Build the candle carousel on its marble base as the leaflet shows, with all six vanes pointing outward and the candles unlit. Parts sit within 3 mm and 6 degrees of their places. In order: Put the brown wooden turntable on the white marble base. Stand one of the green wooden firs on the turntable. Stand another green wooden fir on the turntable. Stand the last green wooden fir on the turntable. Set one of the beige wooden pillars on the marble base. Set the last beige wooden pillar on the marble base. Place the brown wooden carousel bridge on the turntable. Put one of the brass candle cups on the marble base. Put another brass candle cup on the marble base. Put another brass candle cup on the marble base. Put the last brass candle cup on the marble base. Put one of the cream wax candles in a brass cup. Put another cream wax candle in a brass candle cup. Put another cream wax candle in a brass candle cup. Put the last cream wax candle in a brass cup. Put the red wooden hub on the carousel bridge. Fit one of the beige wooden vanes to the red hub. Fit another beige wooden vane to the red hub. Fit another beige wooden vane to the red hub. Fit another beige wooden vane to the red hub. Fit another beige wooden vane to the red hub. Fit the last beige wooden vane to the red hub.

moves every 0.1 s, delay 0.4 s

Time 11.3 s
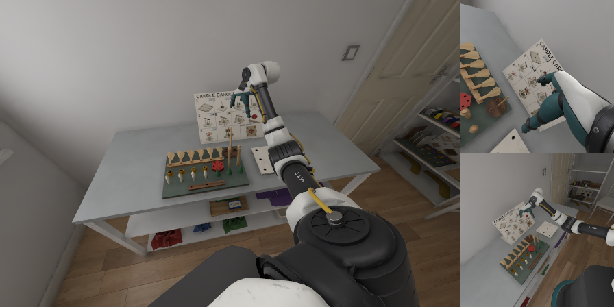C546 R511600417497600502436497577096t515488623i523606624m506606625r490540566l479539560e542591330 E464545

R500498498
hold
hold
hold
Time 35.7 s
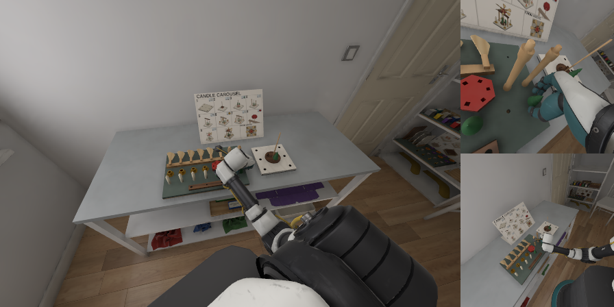C546 R514660374493600504556500583031t515524625i524570626m507570625r490540566l479539559e539633282 E464545

Rt500504499i500497499m499498499
Rt500509498i500493499m499494499r500500499l500500499
R499497499t501511497i499494498m500494498r500500497l501500497
R499488499
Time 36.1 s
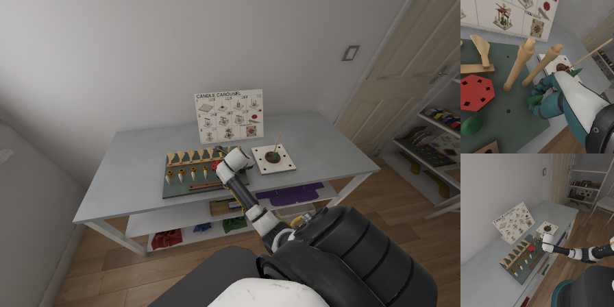C546 R514661374492600505556500583020t515529625i524564626m507565626r490540566l479539559e539633282 E464545

R500478500r500500497l501501497
R506471506i499495499r500500497l501500497
R512468513500499500500
R519463522500493499500r500500497l500500498
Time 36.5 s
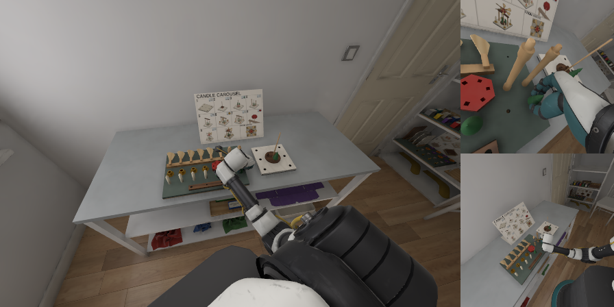C546 R514660374493600504556501583017t515531625i524562626m506563625r490540564l479539558e539633282 E464545

R525459529500486499500
R528462535500480500500
R529469540500475500500t501510497i499494498r499501498l500501498
R531478543500472500500t501512497m499494498
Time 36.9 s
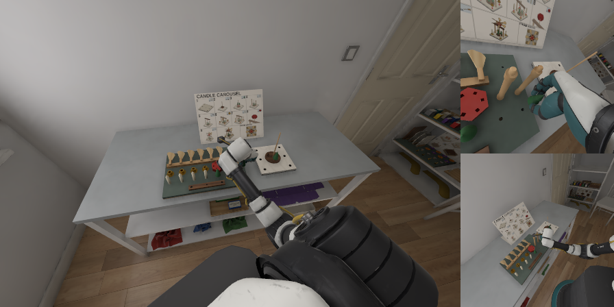C546 R518648379492600504554500584017t515531624i524562626m507564625r491540560l480539554e543631288 E464545

R534485544500470501500t501513497i499493498m499493498
R537489541500471501500t501514496r500501499l500501499
R540491537501473501500m500493497
R541495531502476501500i498493498r500502499
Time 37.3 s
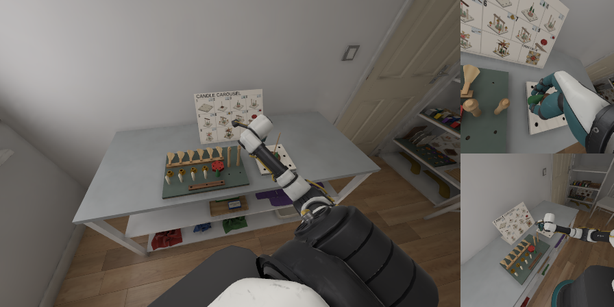C546 R530634395493600501525500597017t515531624i524562626m507564625r490540558l479540552e564615303 E464545

R541499526502479500500l500501499
R538504518501481500500
R532511507501484500500
R526520493501489500500
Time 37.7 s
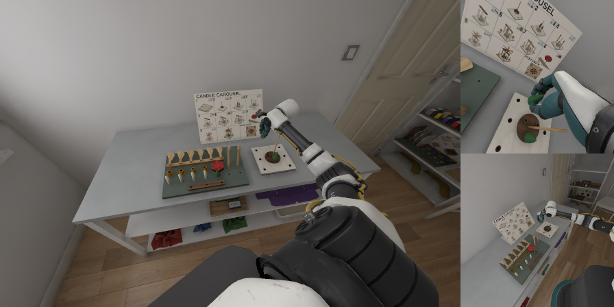C546 R546630412492600497483501599016t515531625i524562626m506563626r490541557l478541551e578596312 E464545

R522530479
R516532472t501511497m500494498
R508528471t501509497i499494498m500495498
R502520478500499500500
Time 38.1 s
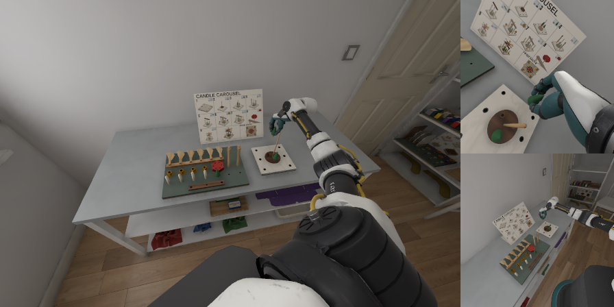C546 R560633418492600496460500592016t515531625i524562626m506563626r490543556l478542551e576589318 E464545

R500512489
R499506497
R498503499
hold
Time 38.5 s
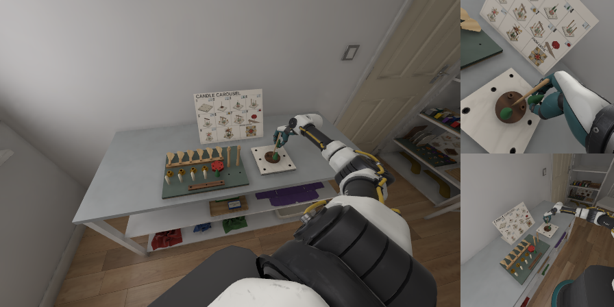C546 R567647408492600497456500590017t515531624i524562626m506563625r490543556l478542551e587587310 E464545

hold
hold
hold
hold
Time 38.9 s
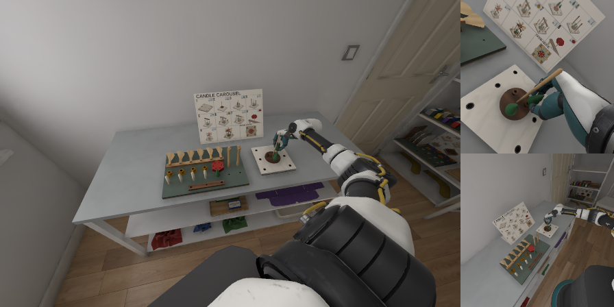C546 R567651406492600496456500590017t515531624i524562625m506563625r490543556l478542551e589587308 E464545

hold
R499498498
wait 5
R500499498502501499500
R500500498504501498500
R499502498504500499500
R499503498
R499503498501500500500
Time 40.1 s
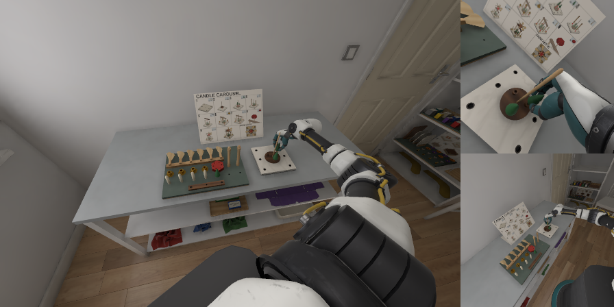C546 R567651406492600496456500590017t515531624i524562625m506563625r490543556l478542551e588587308 E464545

R499502498
R499503498
R499504499
R499504499
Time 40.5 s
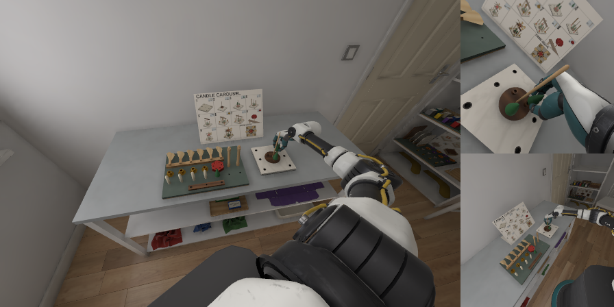C546 R567652406494600501456497590017t515531624i524562625m506563625r490543556l478542551e590587307 E464545

R499503499
R499503498
R500502498
hold
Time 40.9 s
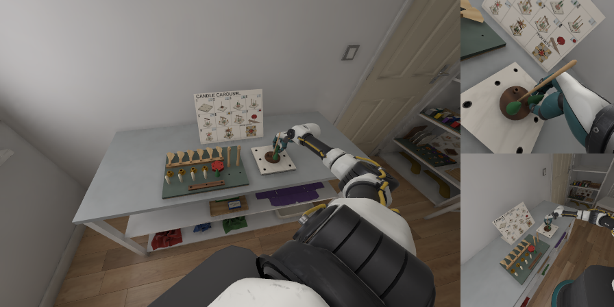C546 R567655406494600501456496590017t515531624i524562625m506563625r490543556l478542551e589589306 E464545

hold
R499498499t500508498i499496499m500496498
R499497499t500503500i500499500m500499500
Rt500499500i500501500m500501500
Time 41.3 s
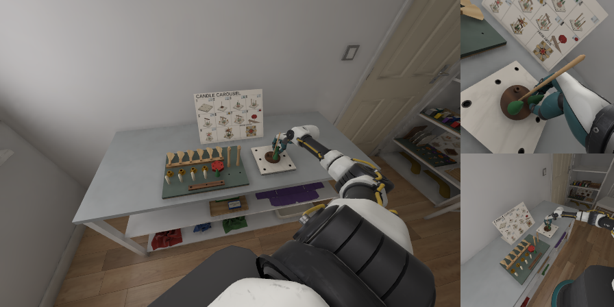C546 R567656406494600501456496590017t515531624i524562625m506563625r490543556l478542551e588591306 E464545

R500495498t500497500i500503500m500503500
R500487498t500495500i500505500m500505500
R499478499t500494500i500507500m500506500r500500503l500498504
R499469499t500496500i500505500m500504500r500499504l500499503
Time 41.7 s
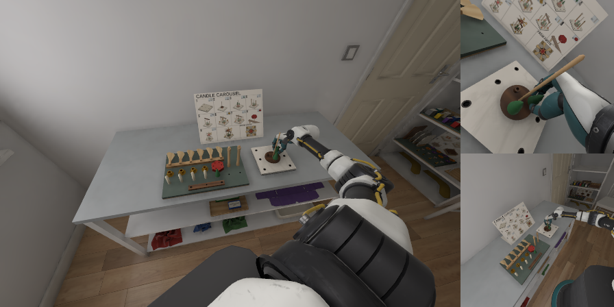C546 R567656406494600501456496590018t515530624i524562626m506563625r490543556l478542551e588591306 E464545

R499464500r500498507l501498506
R498462508r500499504l500499502
R496463517500498500500r500501503l500500502
R490463520500495500500r500500502l500500502
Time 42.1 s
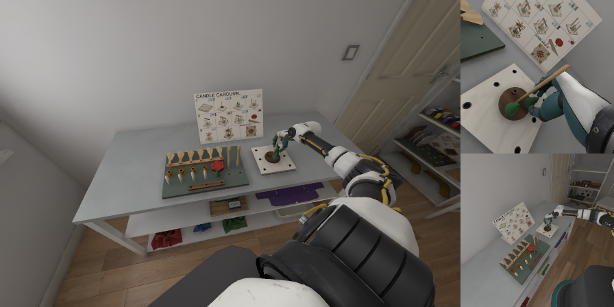C546 R567650406494600501456496590029t515525625i524569626m506569625r490542558l478541552e590586306 E464545

R484463519499493500500r500499503
R474465513499491500500
R461469504499489500500l501500502
R450476494500488500500r500500501
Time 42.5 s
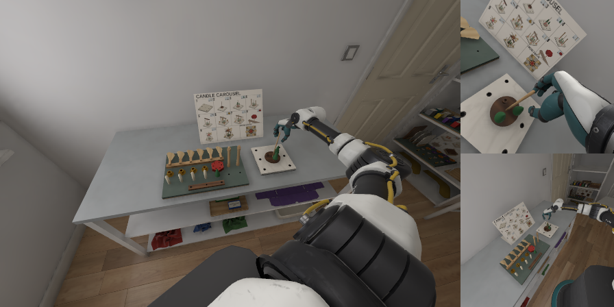C546 R566635412494600501454496589032t515524624i524570626m506570625r490542563l478540556e591579310 E464545

R443485486500488500500
R441492479499489500500
R440496474499489500500
R442499470499488500500
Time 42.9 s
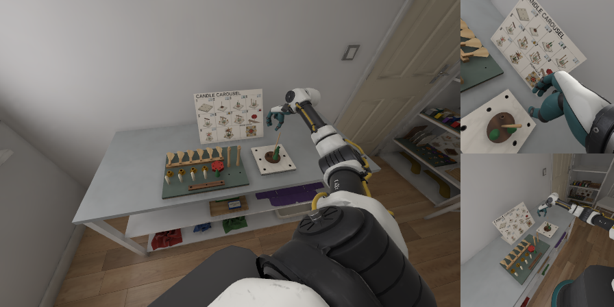C546 R553621416494600499442497581032t515524624i524570626m506570625r490540566l479540559e578585318 E464545

R444502466499487500500l500499500
R446505462499487500500
R449508459499488501500
R453512457499488501500
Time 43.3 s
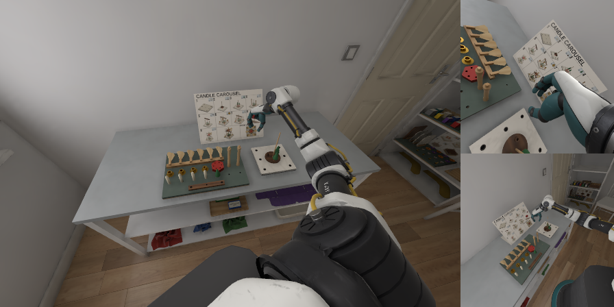C546 R528619407494600497429498570032t515524624i524570626m506570625r490540566l479540559e571592319 E464545

R456517456499487500500
R459524457499487500500
R463533460499487500500
R470538467499488500500
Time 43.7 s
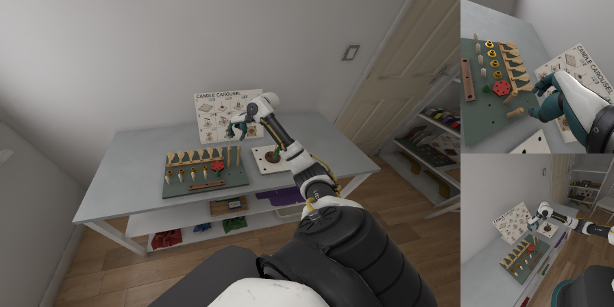C546 R505622391495600495417499555032t515524624i524570626m506570625r490540566l479539559e564602317 E464545

R480538477499492500500
R489531486499496500500
R496518494500498500500
R499507498
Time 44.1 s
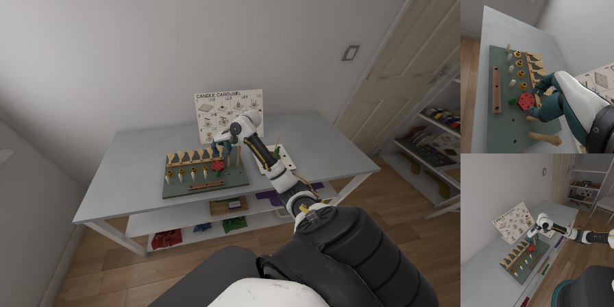C546 R490633375496600493409500540032t515524624i524570626m506570625r490540566l479539559e554616309 E464545

R500502499
R500500499
hold
hold
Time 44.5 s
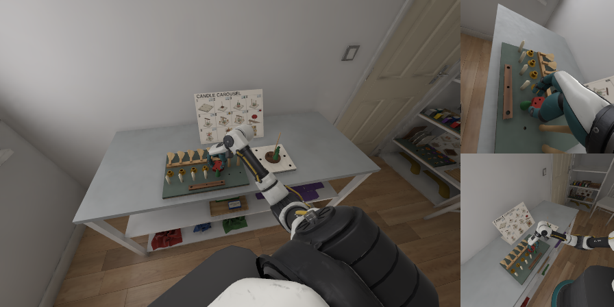C546 R485646369497600492405500533032t515524624i524570626m506570625r490540566l479539559e548622302 E464545

hold
R500506499
R500515499
R500521498
R500523498
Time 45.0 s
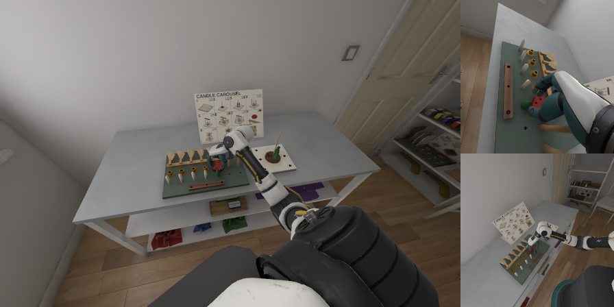C546 R485647369497600492405500533032t515524624i524570626m506570625r490540566l479539559e548623301 E464545

R500520499
R499514499
R499507499
hold
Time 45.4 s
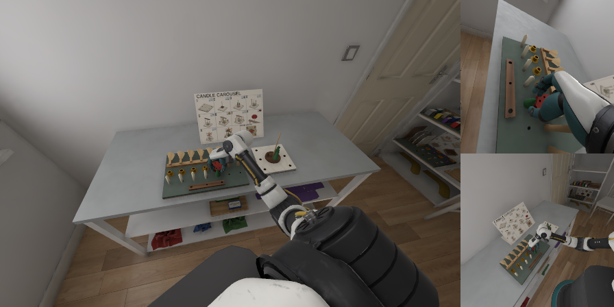C546 R485655368497600492405500533032t515524624i524570626m506570625r490540566l479539559e547624299 E464545

hold
hold
hold
hold
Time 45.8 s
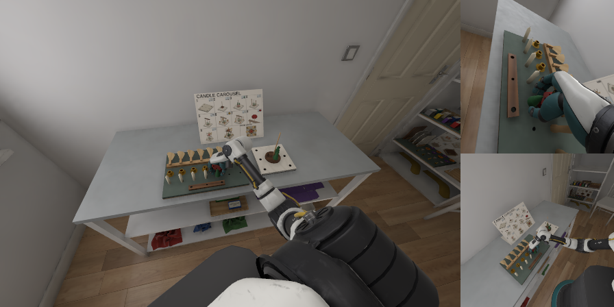C546 R485660368497600492405500533032t515524624i524570626m506570625r490540566l479539559e546626297 E464545

hold
R500498500
hold
R500498499
hold
Rt500506500i500493500m500494500
R500500499t500503500i500497500m500499500
Rt501507499i499496499m500497499r500500499l500501499
Rt500505500i500494500m500495500r499500500l500501500
R499499498i500495500m500495500r499500500
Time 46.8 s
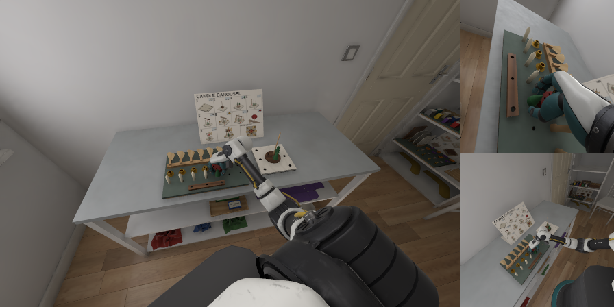C546 R485660369497600492405500533031t515524624i524570626m506570625r490540566l479539559e546625297 E464545

Rt500498500i500501500m500496500l500500501
Rt500502499i499497499m500499499
R500499499t501508498i499495499m500498499r501500499l501500499
R500497499t501512498i499493499m500497499r501500497l501500497
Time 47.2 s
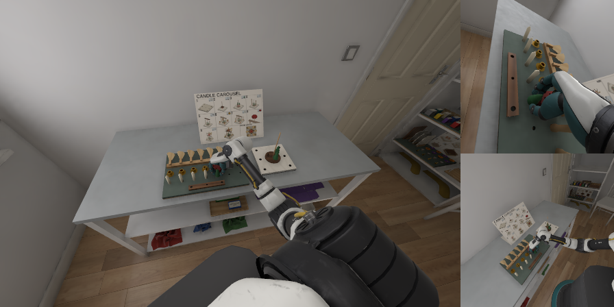C546 R485661369497600492405500533020t515529624i524564626m506564625r490540566l479540559e546625297 E464545

R500488499
R501478499500499500500i499493498r500500497l501500497
R507470495500493500500m500496499r500500497
R516467491500486500500r500500497l500500498
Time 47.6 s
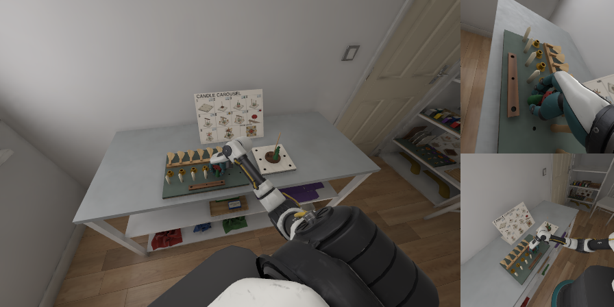C546 R485661369497600492405500533019t515529624i524563626m506563625r490540566l478539559e546626297 E464545

R532471488500478500500
R546478485499471500500t502511497i499492498m500496498r500500497l500500498
R555489487499468499500t502513496i499492497m500495498l500501498
R558499492499469500500r500501497l500501498
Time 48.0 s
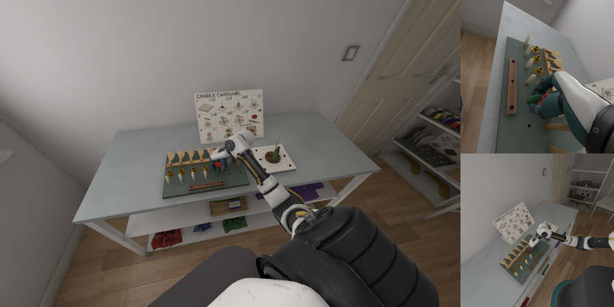C546 R487652367498600492403500526018t514530625i524563626m506563625r490540562l479540556e549623300 E464545

R557508496499470500500i498492497l500501498
R553512499499472500500
R541512499499479500500r499501499l500501499
R527508498499486500500
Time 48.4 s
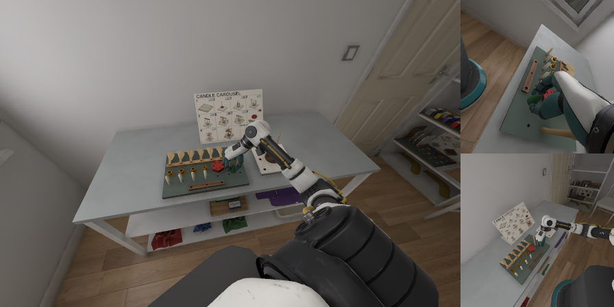C546 R504645363502600492401501490017t515531625i524563626m506563625r491540559l479540553e569610307 E464545

R514504498500492499500
Rr500501499
hold
hold
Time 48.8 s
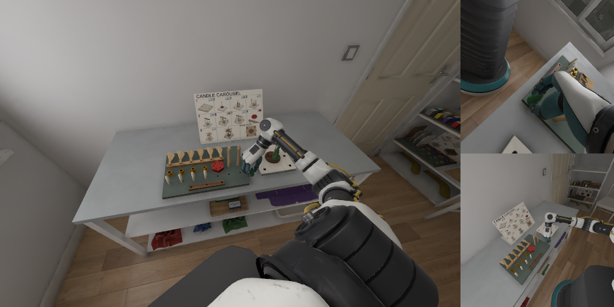C546 R527650362505600492413500451017t515531624i524563626m506563625r490541557l478541551e577601309 E464545

B500498501
B501491504
B502481509
R502500501 B502472514
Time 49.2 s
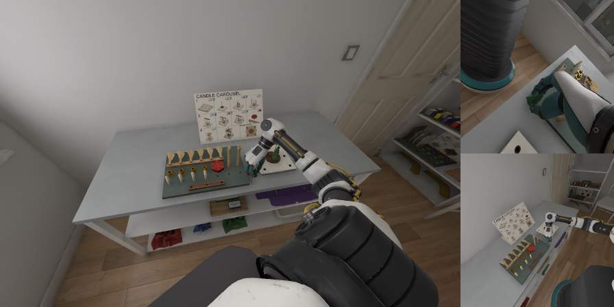C546 R530651362506600493415501447017t515531624i524563626m506563625r490542556l478542551e577601309 E464545

B503464518
B504458520
B504455521
B504455522
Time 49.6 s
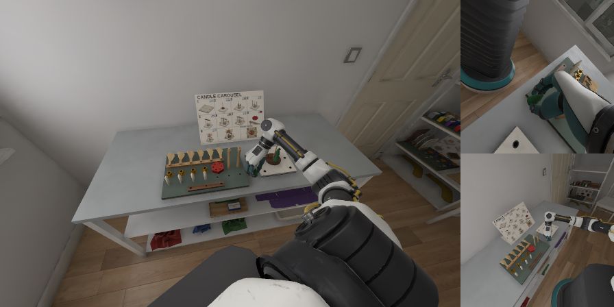C546 R531650363506600493415501447017t515531624i524563626m506563625r490542556l478542551e577601309 E464545

B504456522
B504460520
B503465517
B502473513
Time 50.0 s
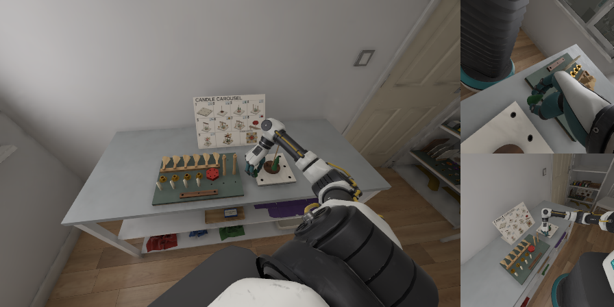C546 R530651362506600492415501447017t515531624i524563626m506563625r490542556l478542551e576601309 E464545

B501483509
B501492504
hold
hold
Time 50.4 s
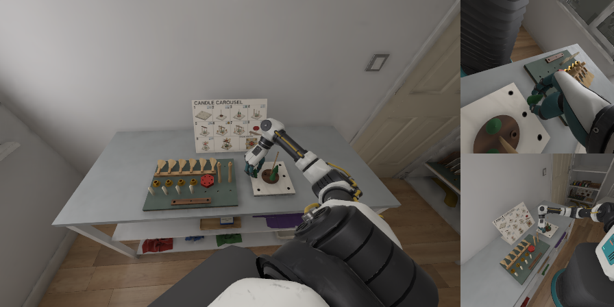C547 R529651362506600492415501447017t515531624i524563626m506563625r490542556l478542551e575601307 E464545

hold
Rt503513496r500501500
hold
hold
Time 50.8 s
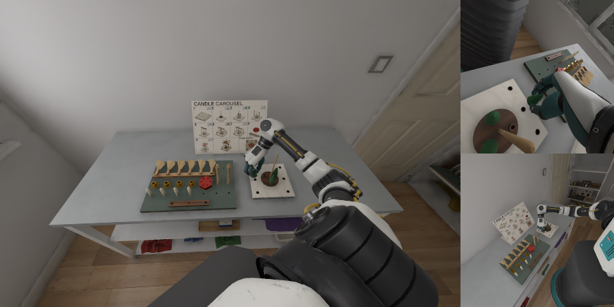C546 R529651362506600493415501447017t515531624i524563626m506563625r490542556l478542551e576601309 E464545

hold
hold
R510497503501500501500
R521495508501500502500
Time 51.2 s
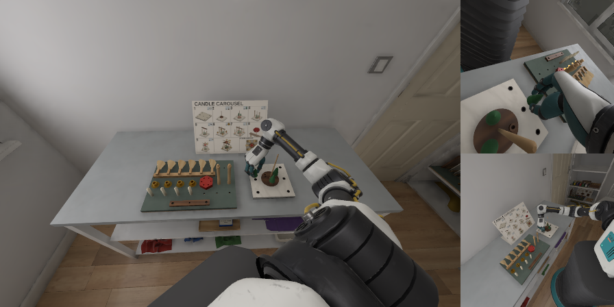C546 R530651362506600492415501447017t515531624i524563626m506563625r490543556l478542551e577601309 E464545

R530494511501500502500
R532494512501500503500
R525497509
R514501505
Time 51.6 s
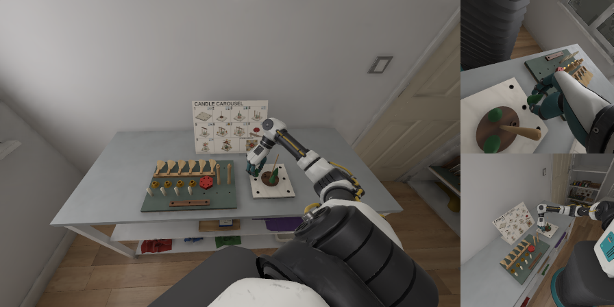C546 R533650364505600493415501447017t516531624i524563626m506563625r490543556l478542551e578600309 E464545

R506502501
R501501500
R500500499
hold
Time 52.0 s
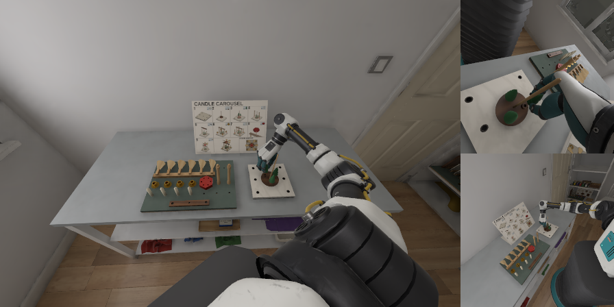C546 R543649368501600494415498447017t516531624i524563626m506563625r490543556l478542551e581594311 E464545

hold
hold
hold
hold
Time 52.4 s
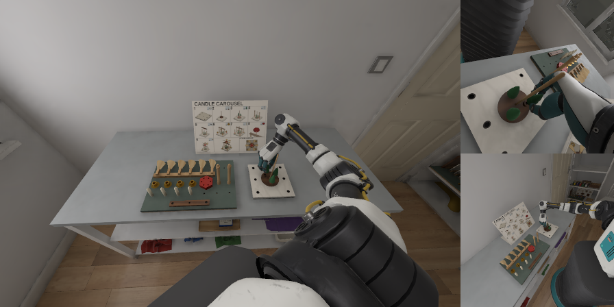C546 R545650369502600494415498447017t516531624i524563626m506563625r490543556l478542551e581594311 E464545

Rt501512496
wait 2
R498502499500500501500t501510497i499492498m499496498
R498505499500499502500t501508498i499493498m500497499
R498505498m500497499
R499503499t501509498
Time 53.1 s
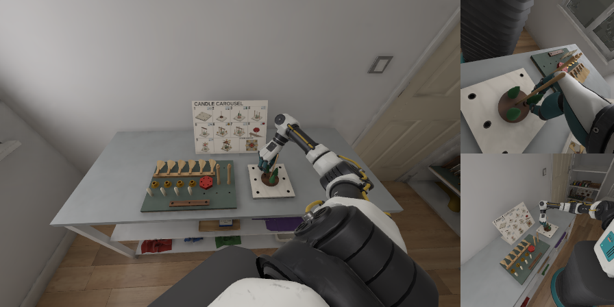C546 R545651369502600494415498447017t515531624i524563626m506563625r490543556l478542551e581594311 E464545

R499504499
R500504499
R500504498
R499504499
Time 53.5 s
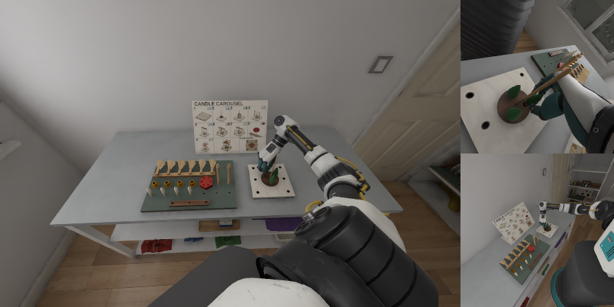C546 R545653369500600494416497446018t515530624i524563626m506562625r490543556l478542551e579596311 E464545

R499503499
R499502499
hold
hold
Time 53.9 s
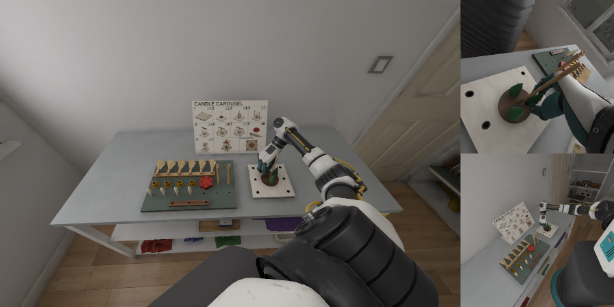C546 R545655369500600494416497446018t515530624i524563626m506562625r490543556l478542551e578597311 E464545

R500498499t501507498i499495498m500498499
R500497499t500503500i500498500m500499500
Rt500499500i500501500m500501500
R499496499t500497500i500503500m500503500
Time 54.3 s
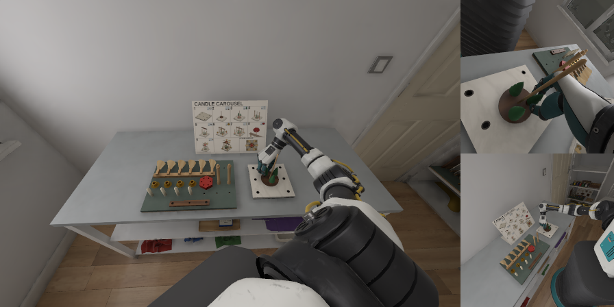C546 R545657369500600494416497446018t515530624i524563626m506562625r490543556l478542551e577598311 E464545

R499488498t500495500i500505500m500505500
R499478498t500494500i500506500m500506500r500499502l500499501
R500469498t500497500i500504500r500498506l501498505
R500465499500501500500r500499504l500499504
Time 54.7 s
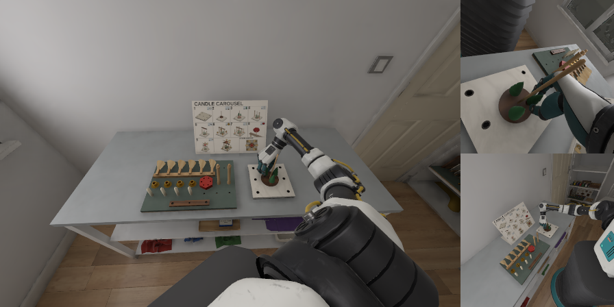C546 R545656369500600494416497446019t515529625i524564626m506563625r490543556l478542551e577598311 E464545

R496463503500503500500l500499503
R490464509500506501500r500500502l500500502
R480464519501512501500
R471467527501519500500
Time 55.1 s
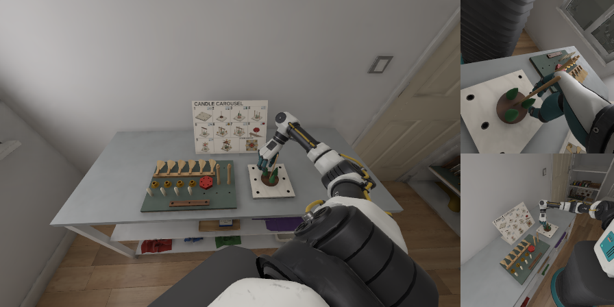C546 R545647369500600494416497446031t515524624i524570626m506569625r490541560l479540554e581593311 E464545

R464475531501523500500r500500502l500500502
R463483531502524500500
R469491525502520500500r500500502
R479496516501514499500l501500501
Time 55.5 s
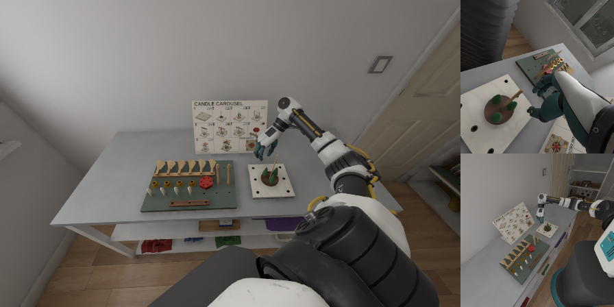C546 R538632375499600495409497458031t515524624i524570626m506569625r490541562l478540557e582587314 E464545

R489498507501507499500r500499501
R496498501501502500500r500499501
Rl500499501
hold
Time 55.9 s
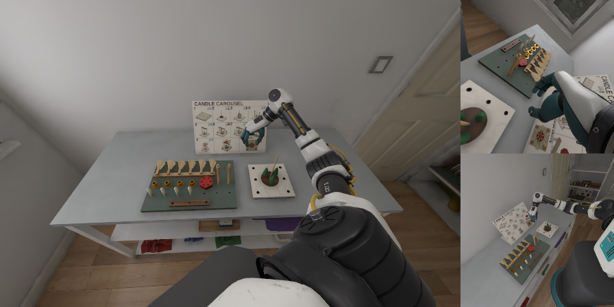C546 R525626387498600497401497488031t515524624i524570626m506569625r490541565l478540559e572592319 E464545

hold
hold
R500499498
hold
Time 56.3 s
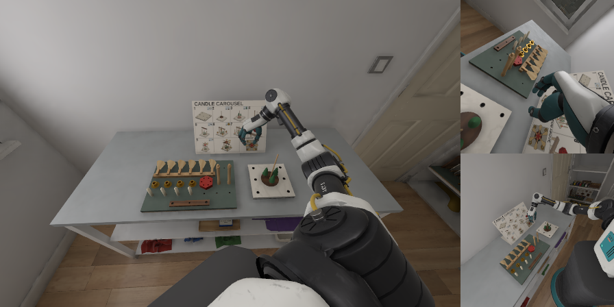C546 R523626388498600497400498492031t515524624i524570626m506569625r490540566l479539560e569594320 E464545

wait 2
B499502500
B495509498
B490519496
B485530494
R498495493 B481538493
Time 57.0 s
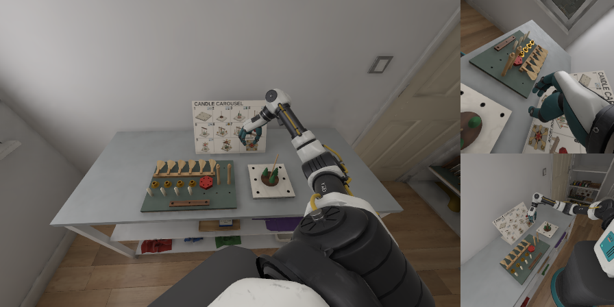C546 R523626388498600497400498492031t515524624i524570626m506569625r490540566l478539560e569594320 E464545

B478544492
B476547492
B474549491
B475549491
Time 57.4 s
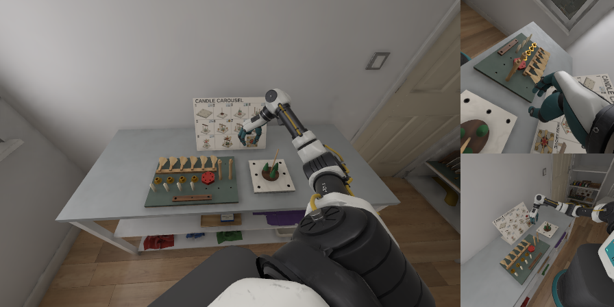C547 R522626387498600497400498492031t515524624i524570626m506569625r490540566l478539560e569593317 E464545

B476547491
B479542492
B482535493
B486528495
